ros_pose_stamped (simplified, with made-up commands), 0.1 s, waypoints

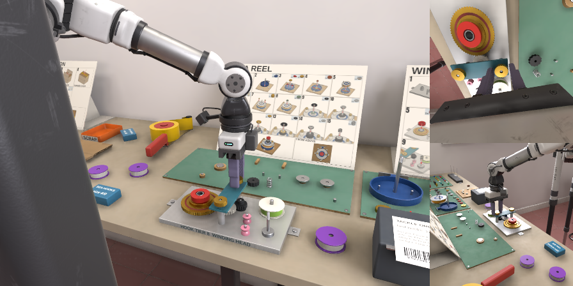R 653 -152 67, 0 0 -100, 100 -9 0, 33. Base. Camera 44 -266 411, 89 24 -38, 24 -97 -5
pose: {position: {x: 0.6532, y: -0.1518, z: 0.0675}, orientation: {x: -0.738, y: -0.675, z: -0.001, w: 0.000}}
gripper: {position: 0.0333}
base: {forward: 0.0000, left: 0.0000, turn_left: 0.000}

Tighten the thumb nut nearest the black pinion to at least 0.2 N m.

pose: {position: {x: 0.6528, y: -0.1514, z: 0.0673}, orientation: {x: -0.718, y: -0.696, z: -0.001, w: 0.001}}
gripper: {position: 0.0003}
base: {forward: -0.0005, left: 0.0000, turn_left: 0.000}
